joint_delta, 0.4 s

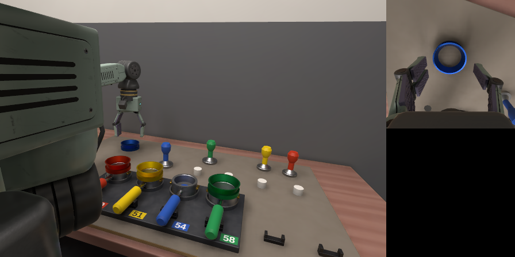R joints -62 101 83 75 81 100 150, 771 245 77, -1 -1 -100, 27 -96 1, 84. Torso joints 570. Base. Camera 78 -225 336, 92 27 -27, 30 -95 6

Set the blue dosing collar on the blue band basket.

R499494505504509489500500 B500500500
